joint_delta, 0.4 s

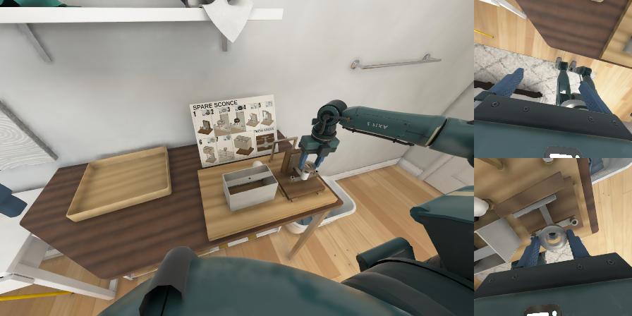R joints 86 75 -95 100 -92 81 -144, 425 -413 153, 0 1 -100, -19 -98 -1, 53. L joints 114 72 -79 125 -63 112 -121, 311 292 378, 0 0 -100, 0 -100 0, 110. Torso joints 460. Base. Camera 109 -26 573, 70 -23 -68, -31 -95 0

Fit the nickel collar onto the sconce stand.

R495497498497497493500490 B500500500
